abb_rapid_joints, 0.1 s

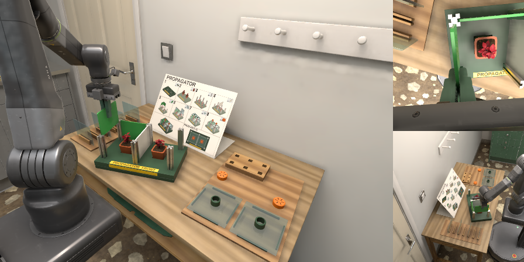R joints -42 16 106 0 58 18, 363 186 197, 0 0 -100, 41 -91 0, 3. Torso joints 488. Base. Camera -89 -568 600, 71 50 -50, 60 -80 4
MoveAbsJ [-42.2,16.2,106.2,-0.3,57.6,18.4], vmax, fine, tool0;
g_MoveTo 3.4;
Set_torso [488.2];
Set_base [0.0,0.0,0.0];

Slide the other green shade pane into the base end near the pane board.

MoveAbsJ [-42.3,17.1,107.2,-0.3,55.7,18.4], vmax, fine, tool0;
g_MoveTo 0.4;
Set_base [-0.2,0.0,0.0];
